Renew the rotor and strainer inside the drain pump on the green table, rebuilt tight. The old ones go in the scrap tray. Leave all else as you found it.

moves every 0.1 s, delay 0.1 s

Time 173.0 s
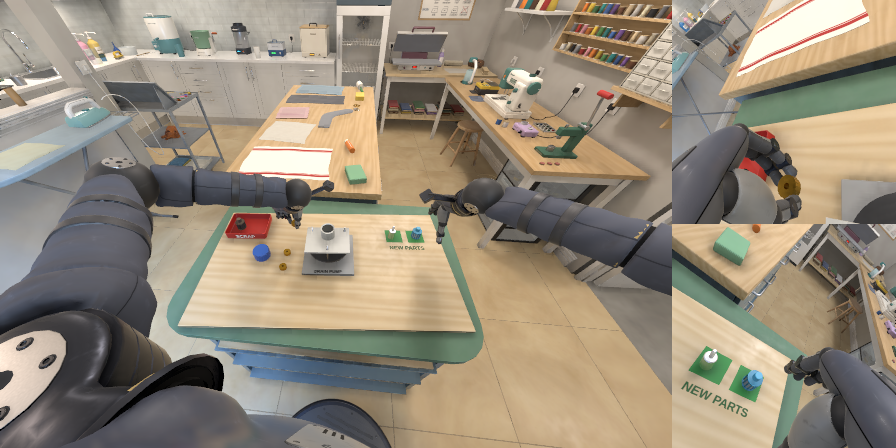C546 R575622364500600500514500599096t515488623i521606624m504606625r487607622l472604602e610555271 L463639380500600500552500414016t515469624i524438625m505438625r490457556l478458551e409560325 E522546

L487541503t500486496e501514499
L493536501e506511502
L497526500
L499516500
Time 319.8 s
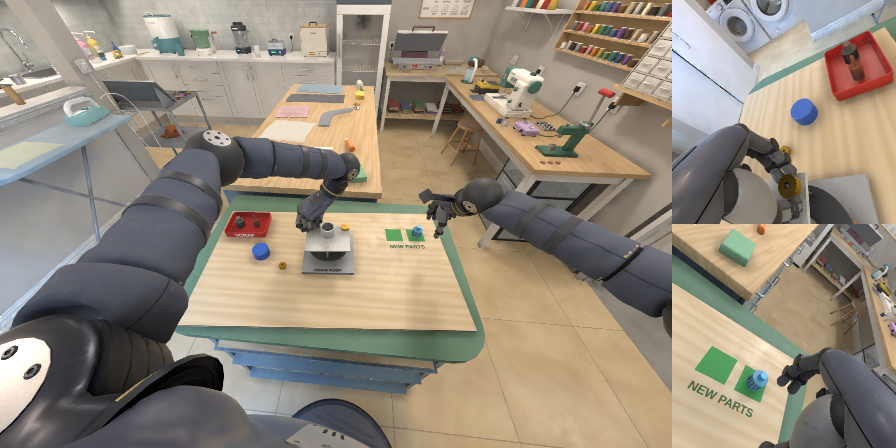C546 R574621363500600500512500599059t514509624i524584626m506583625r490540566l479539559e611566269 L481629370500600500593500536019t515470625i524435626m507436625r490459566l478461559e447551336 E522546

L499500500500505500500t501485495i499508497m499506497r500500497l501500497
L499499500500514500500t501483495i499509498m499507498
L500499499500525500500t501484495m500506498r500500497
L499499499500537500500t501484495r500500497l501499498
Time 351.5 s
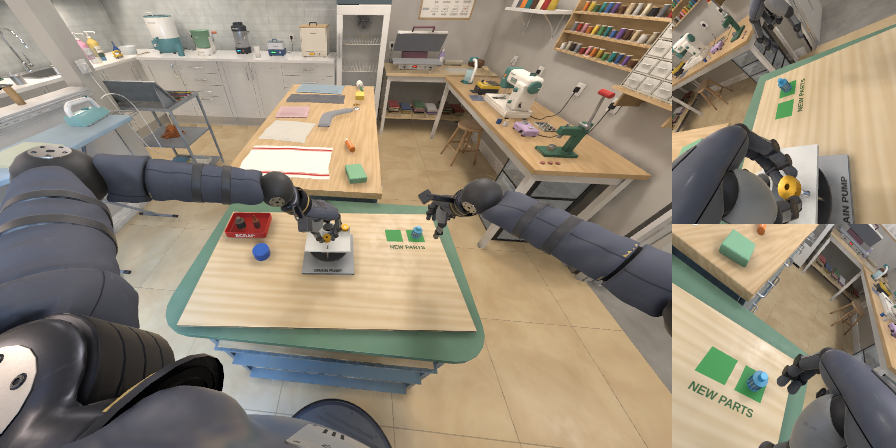C546 R574622364500600500512500599059t514509624i524584626m506583625r490540566l479539559e611566269 L494621351500600500412500452016t515469624i524439626m506439624r490457556l478459551e399549318 E522546

L501505500499500499500
L500511500
L499512500t503483494i498511496m500508497
L500509500
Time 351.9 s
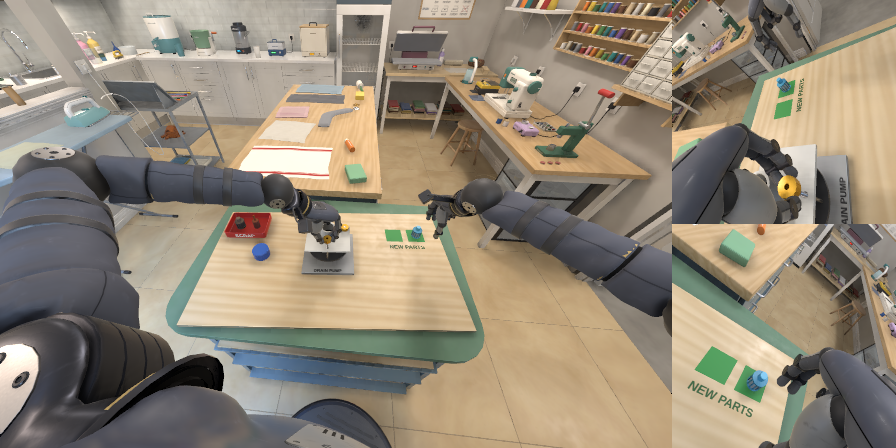C546 R574622364500600500512500599059t514509624i524584626m506583625r490540566l479539559e611566269 L494624351501600499412500452015t515469624i524439625m506439625r490457556l478459551e399551318 E522546

L500507499t503484496i498510497m500507498
L500506499t503484495
L500503500
Lt503486496i498509497m500506497
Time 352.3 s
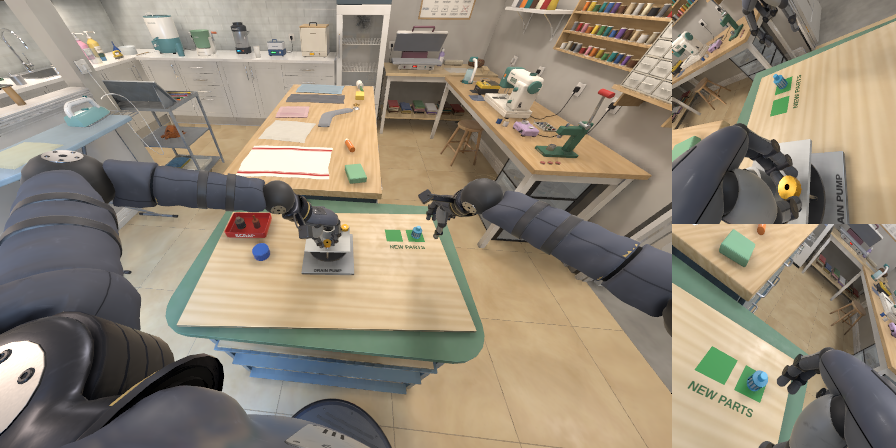C546 R574622364500600500512500599059t514509624i524584626m506583625r490540566l479539559e611566269 L494627351501600499412500452016t515470624i524439626m506439625r490457556l478459551e400552319 E522546

L500500500t502489497i499508498m500505498
Lt502491498i499507498m500504498
Li499506498
L500501500t501492498m500503499
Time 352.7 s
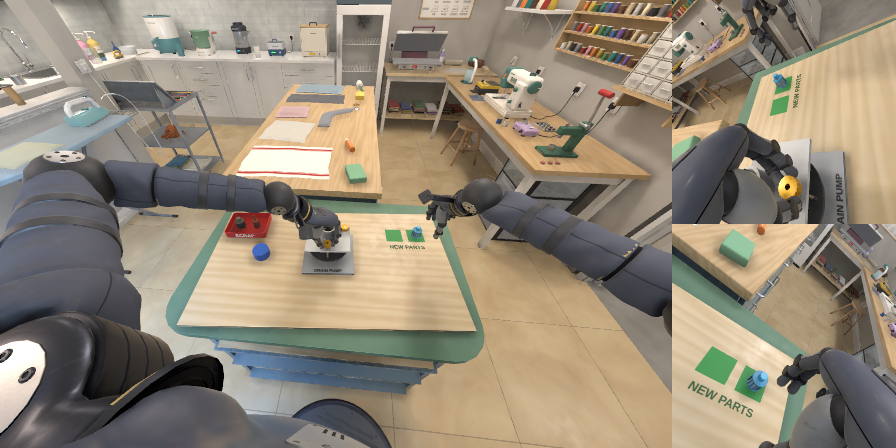C546 R574622364500600500512500599059t514509624i524584626m506583625r490540566l479539559e611566269 L494627351501600499412500452016t515470624i525439626m506439625r490457556l478459551e400552319 E522546

L500502500t501493498i499505498m500502499
L500503500499501500500
L500504500499504500500t502491498r500500501
L500503499500513500500t502488497i498506498m499504498
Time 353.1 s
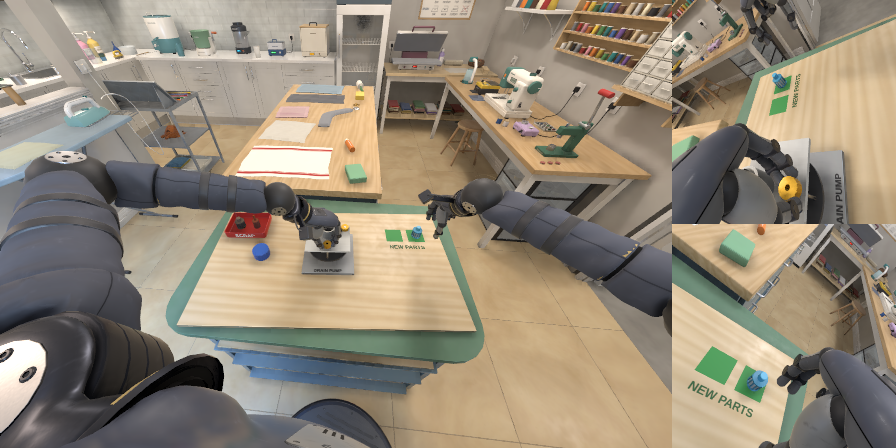C546 R574622364500600500512500599059t514509624i524584626m506583625r490540566l479539559e611566269 L494628351501600498412500453017t515471624i525439625m507439625r490457556l478459551e400552319 E522546

L499501499500523500500t503483495i498509497m499507497
L500500500500528500500r500500499
L500499500500531500500t502483495i498511497
L500499499500533500500
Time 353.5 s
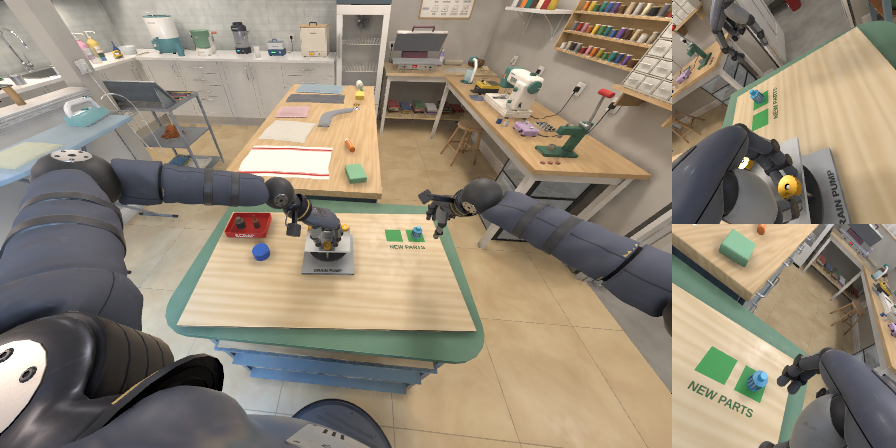C546 R574622364500600500512500599059t514509624i524584626m506583625r490540566l479539559e611566269 L494629351500600498402500480016t516470624i524439625m506439625r490457557l478459551e401553320 E522546

L500500499500535500500t500486496i498510497m500506498
L499500499500542500500t500489497i498508497m500504499
L499500499500549500500t500493498i499506498m501503499e531509517
L500500499500553500500t500494498m501502499
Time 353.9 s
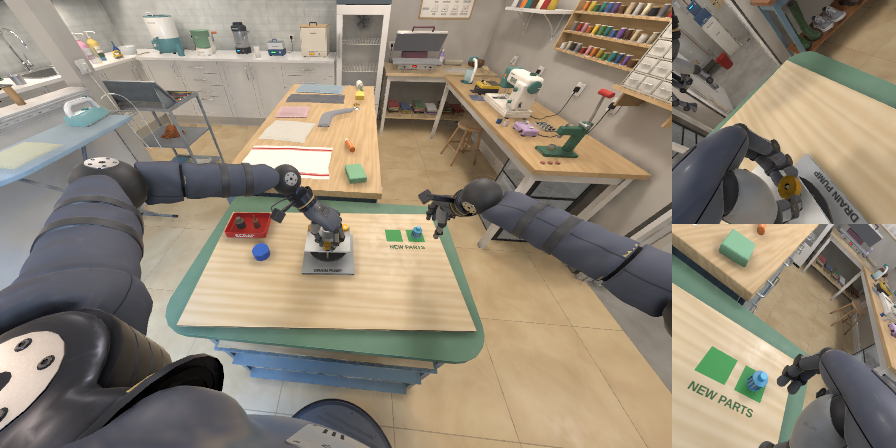C546 R574622364500600500512500599059t514509624i524584626m506583625r490540566l479539559e611566269 L494629351499600498410500543016t515469624i524439626m506438625r490457556l478459551e412559326 E522546

L500500499500555500500t501494499i499505499e546504519
L499500499500556500500r500500501
L499500499500556500500t501490498i498506498m500504499e547500513
L499500499500555501500
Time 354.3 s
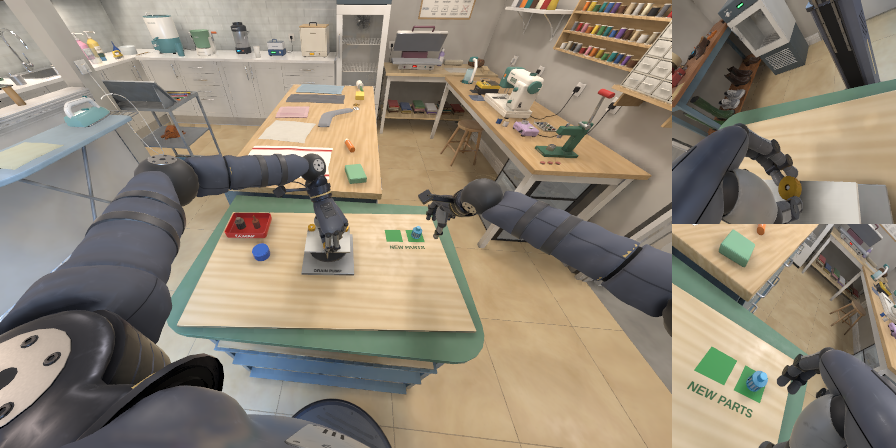C546 R574622364500600500512500599059t514509624i524584626m506583625r490540566l479539559e611566269 L494629351499600499471500596017t515471625i524439626m506438625r490457556l478459551e432561333 E522546

L499500500501555501500t501491497m500503499r500500499e540495507
L499500500501555500500t501492498i499505499
L499500500500554501500m500502499
L500499500500546501500t501490497i499506498m500503498e518491501
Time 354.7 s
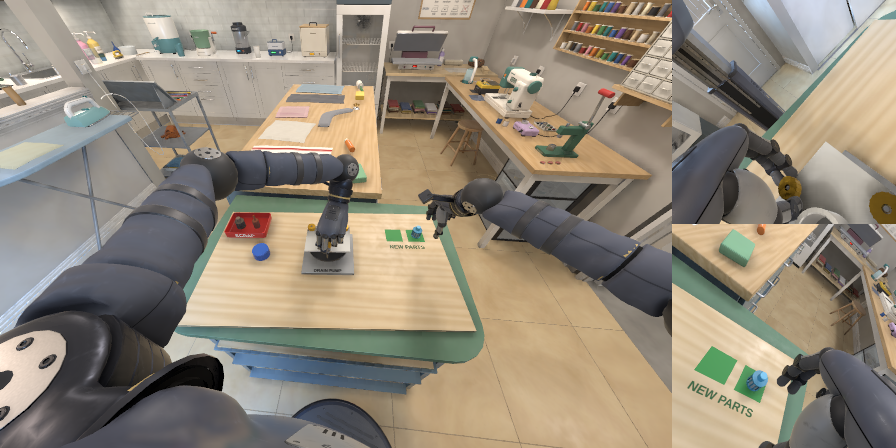C546 R574622364500600500512500599059t514509624i524584626m506583625r490540566l479539559e611566269 L493629351499600501551500586017t515471624i524439626m506439625r490457556l478459551e446559336 E522546

L500499500500535500500t501489497m500504499
L500500500500519500500t501490497m500503499
Lt501488497i499508498m499505499
Lt501487496m499505498
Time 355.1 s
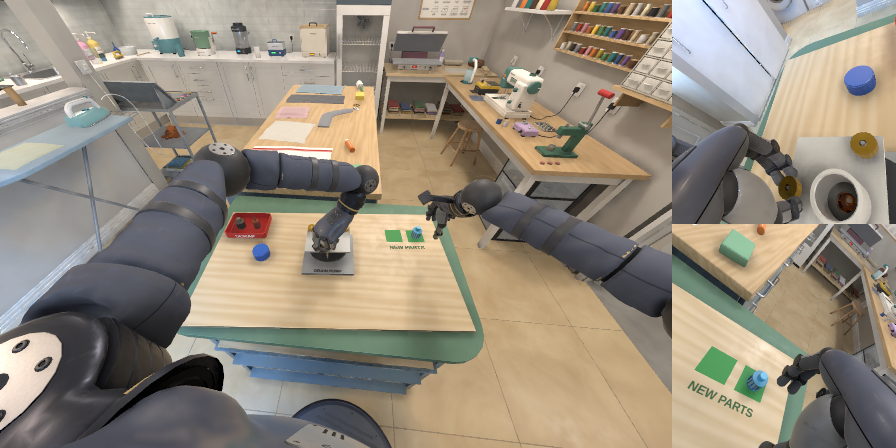C546 R574622364500600500512500599059t514509624i524584626m506583625r490540566l479539559e611566269 L494630351499600501583500556017t515470624i524439626m506439625r490457556l478459551e449557336 E522546

L499499500500500500500t501486496i499508497m500506498
Lt501487496m500505498
L500500500t500491498i499505499m500503499
L500499500499496499500t500497499i499502500m500501499
L500498500499490499500t500501500i500499500m500499500
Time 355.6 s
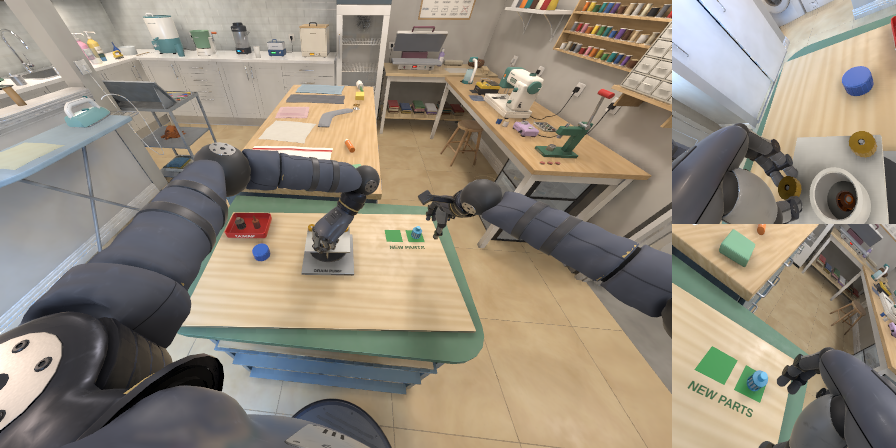C546 R574622364500600500512500599059t514509624i524584626m506583625r490540566l479539559e611566269 L494630351499600501582500557016t515470624i525439626m506439625r490457556l478459551e449557336 E522546

L500495499499474499500t500502500i500498500m500498500
L500491499500457499500t501503500i500497500m500497500e483500499
L499492499500450500500t500504500i500496500m500496500e477500498
L500495499500449500500t500504500i500494500m500495500r500500503l500501501e472504497
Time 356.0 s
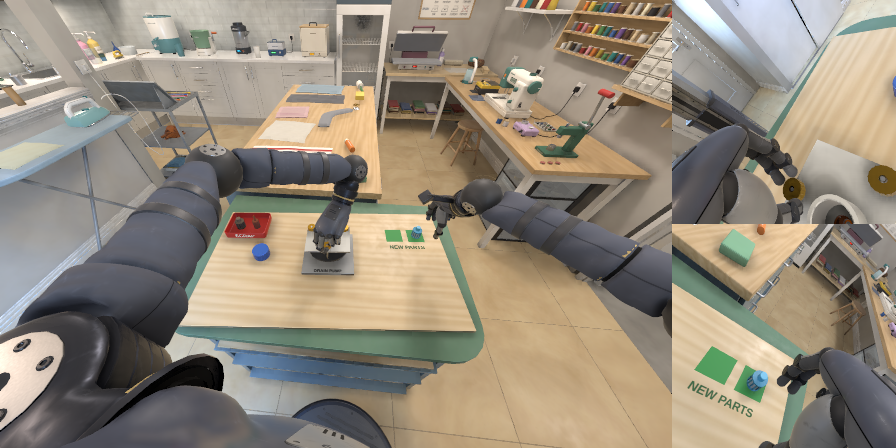C546 R574622363500600500512500599059t514509624i524584626m506583625r490540566l479539559e611566269 L494626351500600500538500592023t515474624i524436626m506435625r490457556l478459551e442558335 E522546

L500499499500448499500t500501500r500501504l501502505e467504496
L500501500500448499500i499497500r500502507l500501504
L500503500500448499500i499500499r500501504l500501503
L500505500500448499500r499499503l500500502e457501487
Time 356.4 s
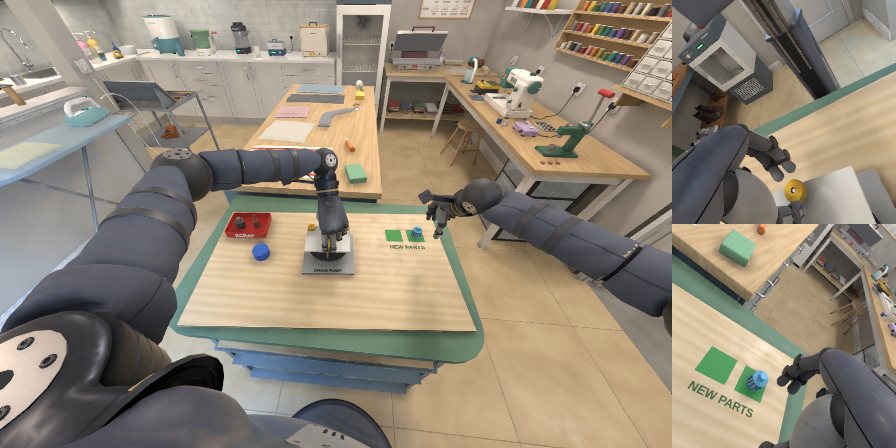C546 R574622363500600500512500599059t514509624i524584626m506583625r490540566l479539559e611566269 L494627351500600500462500592029t515475624i524431626m506432625r490459562l478460555e426560332 E522546

L500503501500449499500r500500502e457496484
L499501501500449500500r500500502l501500502
L499501500500449500500
L500500499501451499500r500500502l500500502e467487482
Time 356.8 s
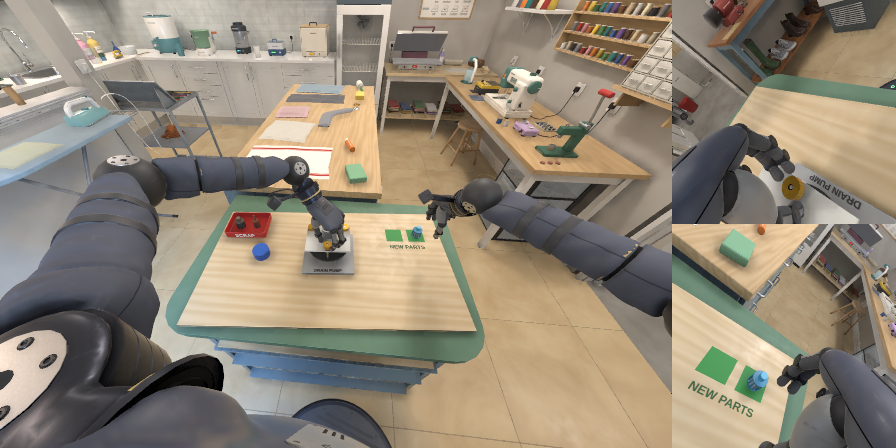C546 R574622364500600500512500599059t514509624i524584626m506583625r490540566l479539559e611566269 L494628351499600499408499539028t515475624i523432625m506432625r490459564l479461558e409558325 E522546

L501500499501459499500r500501501l500500502
L501501499500467499500r500501501e487485491
R501500500 L500503499500470500500
L500503499500471500500
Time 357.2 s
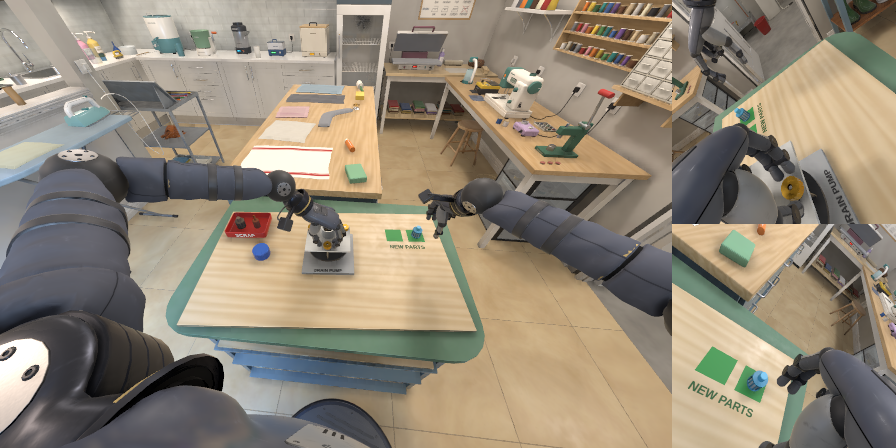C546 R574622364500600500512500599059t514509624i524584626m506583625r490540566l479539559e611566269 L494628351500600500400500490028t515475624i523432625m506432625r490460566l479461559e403553321 E522546

L500503499500472500500e494503496
L500502499500475500500
L500501500500484499500
hold
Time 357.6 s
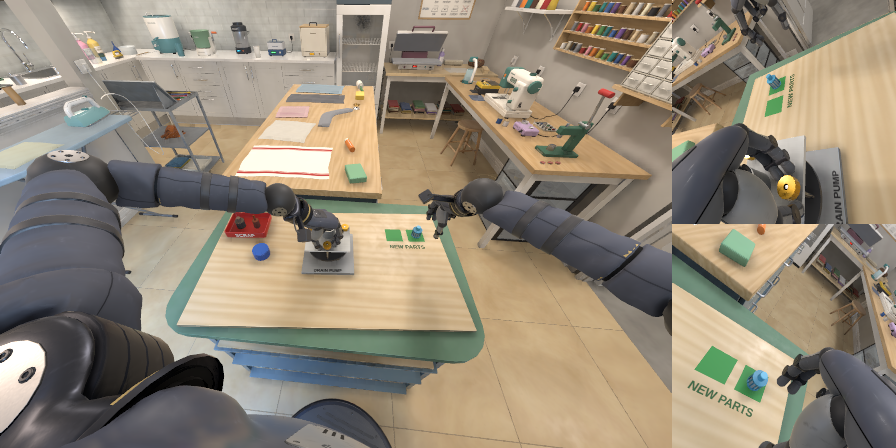C546 R574622364500600500512500599059t514509624i524584626m506583625r490540566l479539559e611566269 L494629351500600500412500452028t515475624i523432625m506432625r490460566l479461559e400552319 E522546

hold
hold
hold
L499500500500501500500t500496500i500504500m501505500
L499500500500502500500
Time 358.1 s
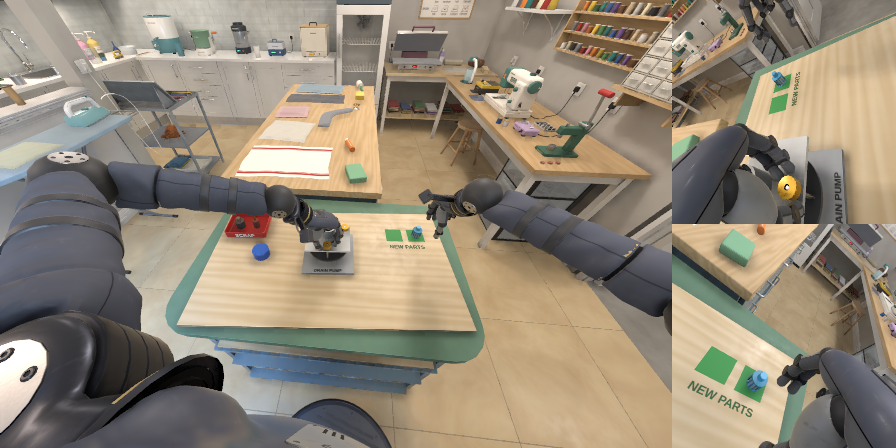C546 R574622364500600500512500599059t514509624i524584626m506583625r490540566l479539559e611566269 L494629351500600500412500452027t515474624i523432625m506433625r490460566l479461559e400553319 E522546

L499500500500503500500t500496500m500505500
L500500500500503500500t500496500i500504500m500503500
L500500500500502501500t500496499i500501500m500503499
L500500499500504501500t501489497i499504499m500506497r500500498l500500498
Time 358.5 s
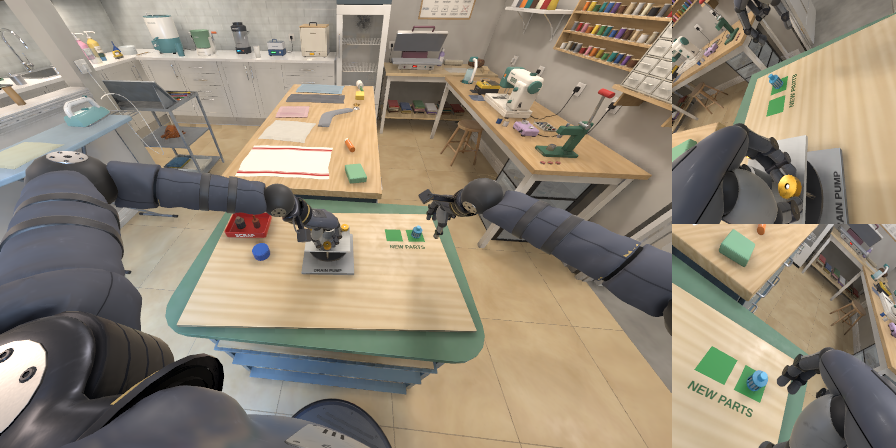C546 R574622364500600500512500599059t514509624i524584626m506583625r490540566l479539559e611566269 L494629351500600500410500456019t515471624i524436625m507437626r490460566l479461559e400552319 E522546

L499500499500514500500t501483494i499507497m499508496r500500497l501500497
L499500500500524500500m499508496
L500500501500528500500t501484494i499508497m499509496r500500497l501499497e503507503
L500500500500531500500i499509498r500500497
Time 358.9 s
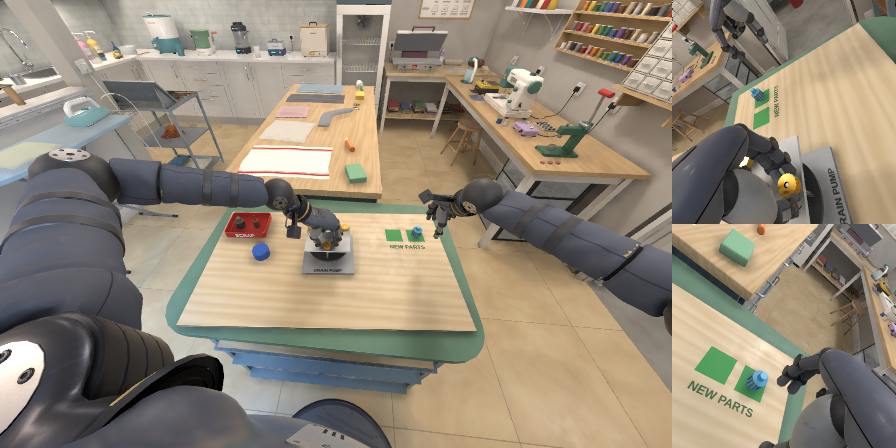C546 R574622364500600500512500599059t514509624i524584626m506583625r490540566l479539559e611566269 L493629351499600500401499484016t517468623i524436625m506438624r490460563l479460556e401553320 E522546

L500499500500533500500t500482494i498511497m500510496l500500498
L500499500500536500500r500500497l500500498
L501500500500543500500t499482494m500511496l500500498
R499500500 L500500500500550500500t499481493r500499497l500499498e535509519
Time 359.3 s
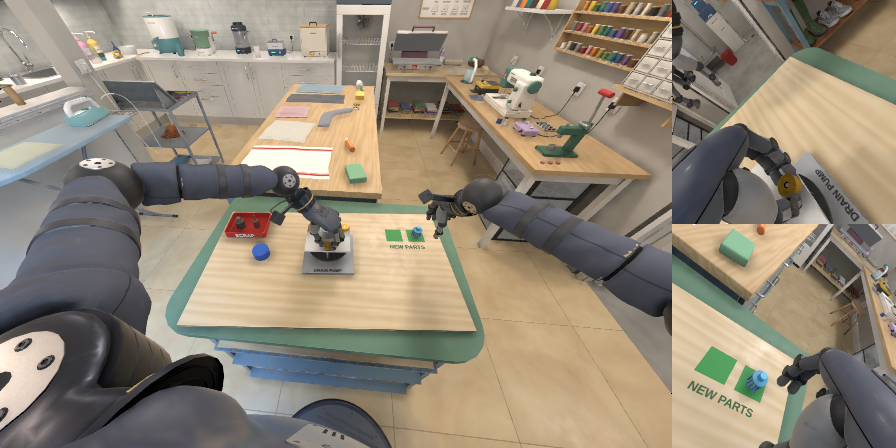C546 R574622364500600500512500599059t514509624i524584626m506583625r490540566l479539559e611566269 L493629351499600500408500539015t517468623i523437625m506438625r490460559l479460554e409559325 E522546

L500500499500554500500t499480493i499511496l500499498
L500500500500555500500e545504518
L499500499500555500500t500479492i499511496r499499499l500499499
R500499499 L499499499501555500500l500499499e546498513
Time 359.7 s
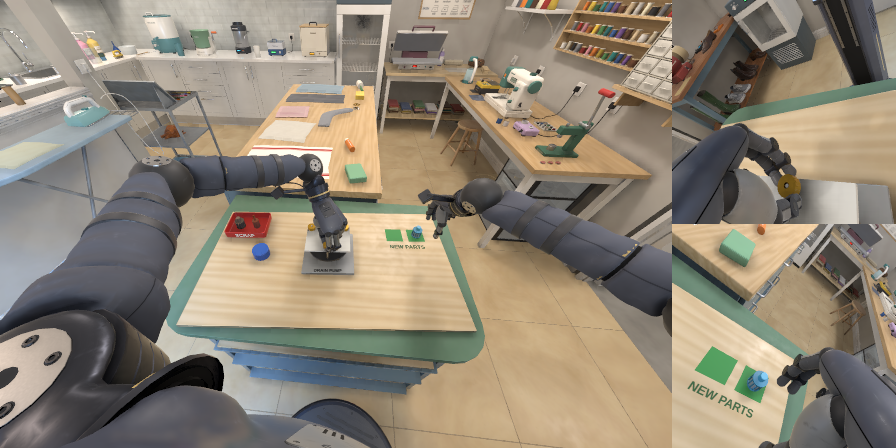C546 R574622364500600500512500599059t514509624i524584626m506583625r490540566l479539559e611566269 L494629351501600500466500594015t516468623i524437624m505438625r490459557l478459552e427561332 E522546

R501499499 L500499499501555501500
L500500499500555501500t500479492r500499499
R500500499 L500500500500555501500e534494504
L500499500500552501500
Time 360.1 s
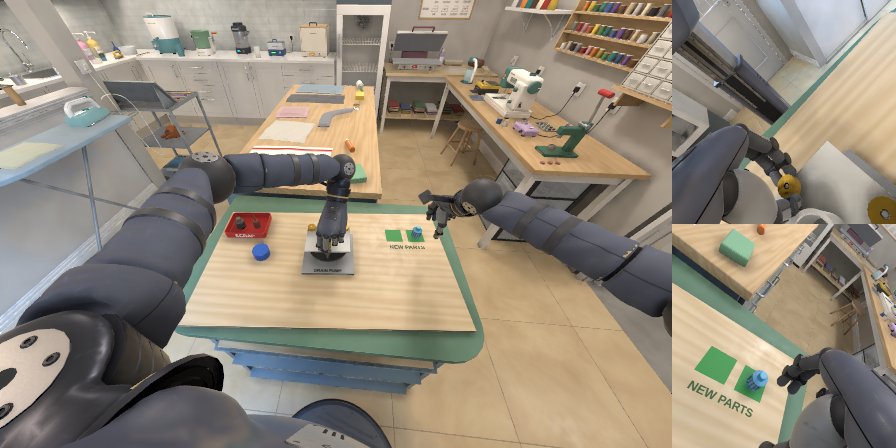C546 R574622364500600500512500599059t514509624i524584626m506583625r490540566l479539559e611566269 L494630351501600500547500588015t516468624i524438624m505439625r490458556l478458551e444560335 E522546

L499499499500544501500
L499499499500532500500e509491501
L499499500500517500500
hold
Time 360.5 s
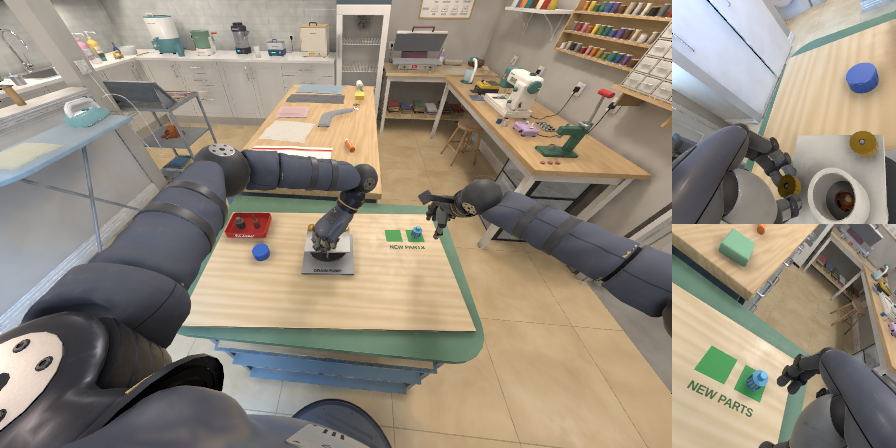C546 R574622363500600500512500599059t514509624i524584626m506583625r490540566l479539559e611566269 L494630351500600500583500556015t516468624i524438624m505439625r490458556l478458551e449557336 E522546

hold
hold
L499499499500496500500t499486495i499507498m500507497
L499497499501490500500t500497499i500502499m500502499
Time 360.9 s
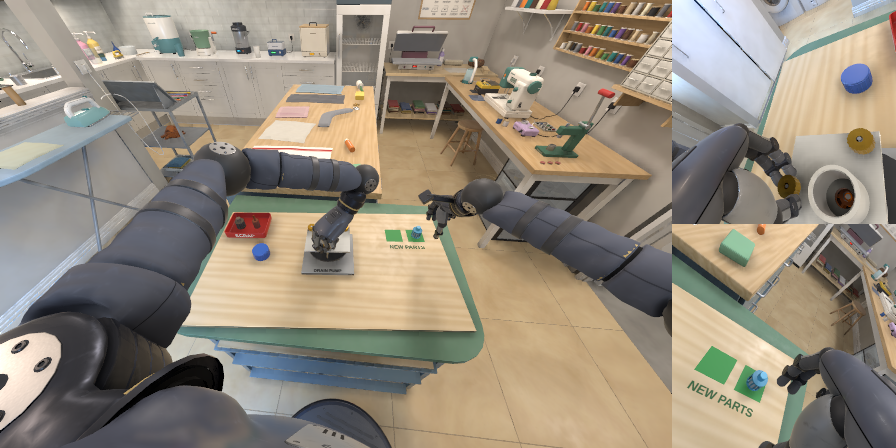C546 R574622363500600500512500599059t514509624i524584626m506583625r490540566l479539559e611566269 L494630351500600500582500557015t516468624i524438624m505439625r490458556l478458551e449557336 E522546

R499500500 L498493499500474500500t500501500i500499500m500499500
L498489498500457500500t501502500i500497500m500498500
L499491498500449500500t501502500i500496501m500496500e476504498
R500499499 L500496499500448499500i500497500e472501497
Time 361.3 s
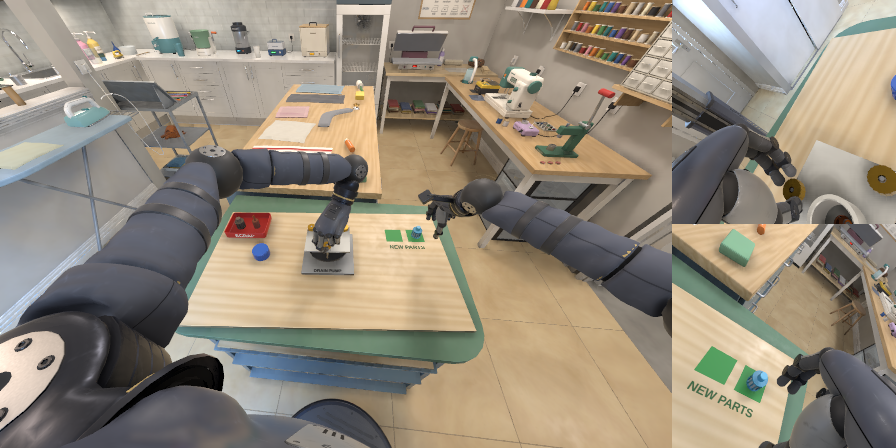C546 R574622364500600500512500599059t514509624i524584626m506583625r490540566l479539559e611566269 L493627351500600500548500588019t516471624i524436624m505437625r490458556l478458551e445558335 E522546

L501499500500448499500t500503500i500498500m500496500r500500503l501502502e467502495
L501500500500448499500i500498500m501497500r500501504l500501503
L501504500500448499500t500502500i500498501r500500505l501502506
L500505500500448499500r500500504l500501504e458501488
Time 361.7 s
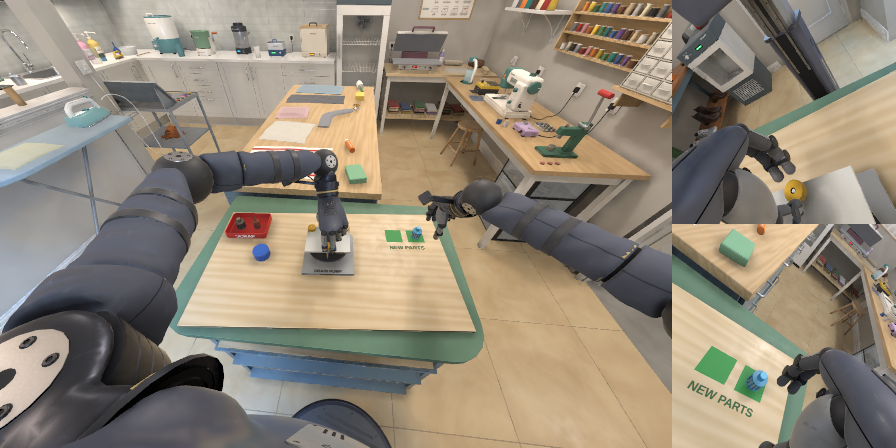C546 R574623363500600500512500599059t514509624i524584626m506583625r490540566l479539559e611566269 L494627351500600500462500593027t516474624i524432625m506432625r490458560l478460554e426561332 E522546

L499504500500448499500r500500504e456496484
L499501501500448499500l500500502e458495482
L500500500500449499500r500500502
L500500499500451499500r500500502
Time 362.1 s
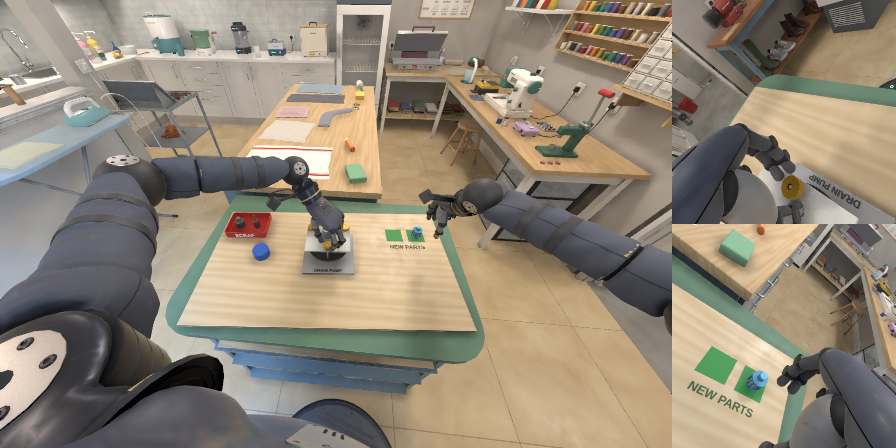C546 R574622364500600500512500599059t514509624i524584626m506583625r490540566l479539559e611566269 L493627351499600500412499548028t515474624i524432625m506432625r490458564l478460557e413558327 E522546

L501500500501458499500r500501501l500500501e478485487
L501502499501466500500r500501501
R500501500 L501503499500471500500r500501501l501500501
L500503499500472499500
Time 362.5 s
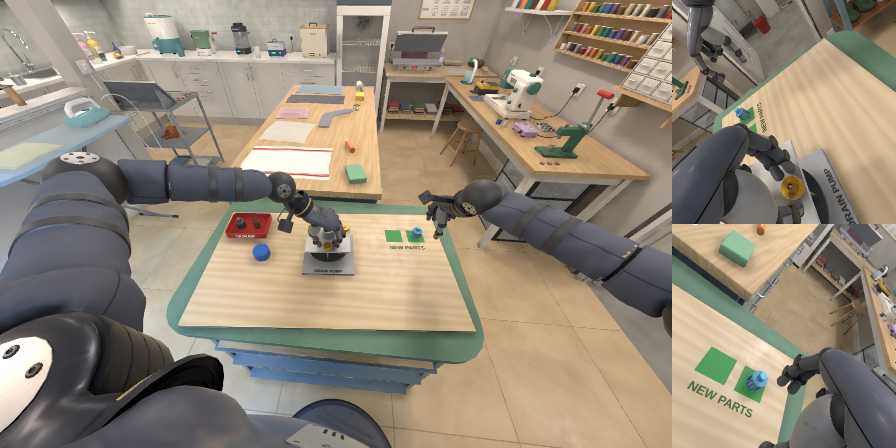C546 R574623364500600500512500599059t514509624i524584626m506583625r490540566l479539559e611566269 L494629351499600500401499485028t515474624i524432625m506432625r490459565l478460559e402553321 E522546

L500502499500472499500e493503495
L500502499500474500500
L500501500500484500500
hold
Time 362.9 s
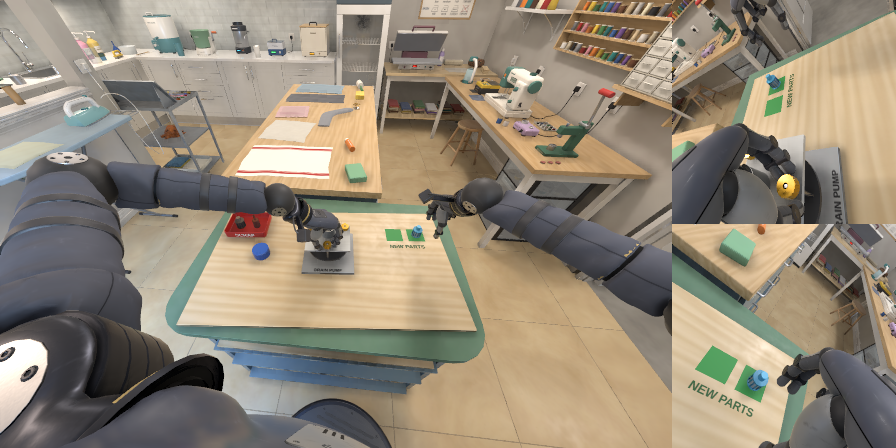C546 R574621364500600500512500599059t514509624i524584626m506583625r490540566l479539559e611566269 L494629351500600500412500453028t515474624i524432625m506432625r490460566l479460559e400553319 E522546

L500501501500499500500
hold
L500500500
Lt500497501i500505500m500505500
L500499499500501500500
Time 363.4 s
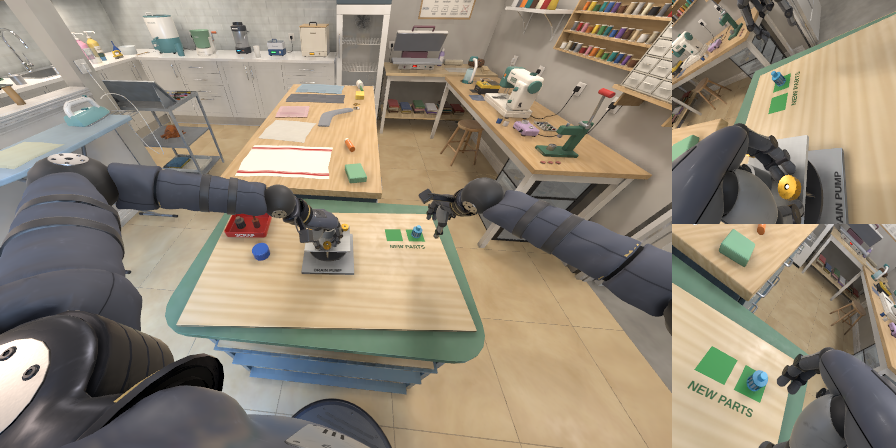C546 R574621364500600500512500599059t514509624i524584626m506583625r490540566l479539559e611566269 L494629351500600500412500452028t515474624i524432625m506432625r490460566l479460559e400553319 E522546

L499499499500502500500t500496500i500505500m500505500
L499499500500503500500t500499500i500501500m500501500
L500500500500503500500t500492498i499504499m500503499r500500499
L500500500500503500500t501484495i498508497m499508496r500500497l500500498
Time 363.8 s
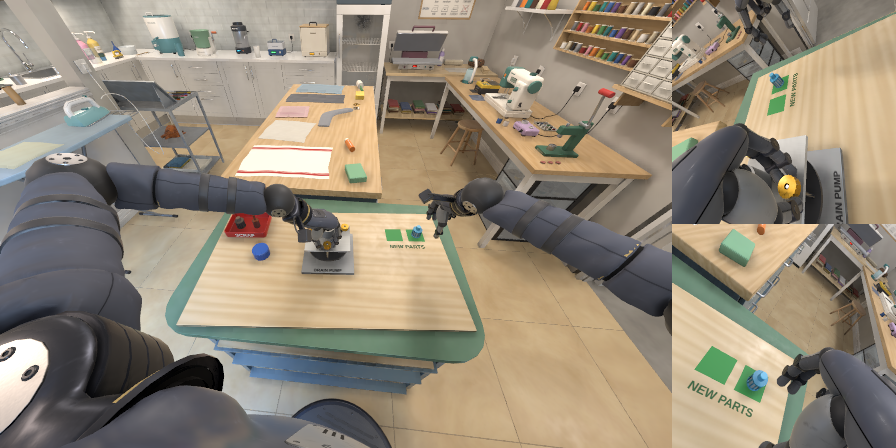C546 R574621364500600500512500599059t514509624i524584626m506583625r490540566l479539559e611566269 L493629351500600500411500455020t516471624i524436626m506436626r490460566l479460559e400553319 E522546

L499500500500505500500t502476491i498512496m499512495
L499500500500514500500i498512496r500500497l500500497
L500499500500524501500t501478492i498513496r500500497
Re500499500 L500500501500529501500l501499498e505508504
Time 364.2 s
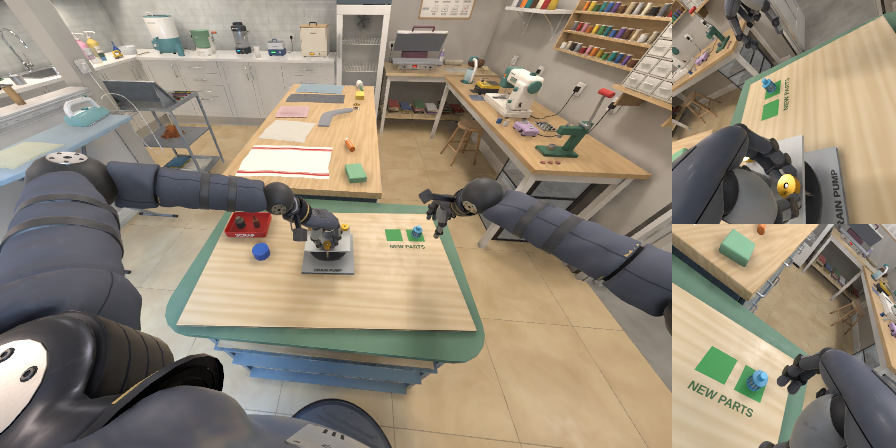C546 R574621364500600500512500599059t514509624i524584626m506583625r490540566l479539559e611566269 L493629351500600500405500470015t516468623i524437625m506438625r490460563l479460556e401552320 E522546

R499500500 L499500501500532500500r500500497l501499498
L499500500500533499500l500499498
L499500500500538500500t501480493r500499497l500500498
R500500500 L500500500500546500500e527509516
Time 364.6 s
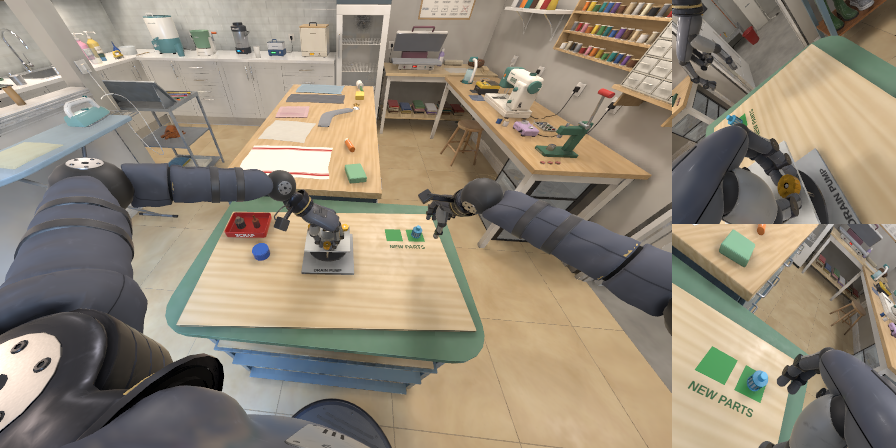C546 R574622364500600500512500599059t514509624i524584626m506583625r490540566l479539559e611566269 L493629351500600500402500518015t516467624i523437625m506438625r490460559l479459554e405558323 E522546

L500500500500551500500t500482494i499511496m500509496r500499498l500499498
L500500500500554500500t500483494r499499498
L500500500500555501500i499510497m500508497l500499498e548503519
L500499500500555501500t501484495i498509497r500499499
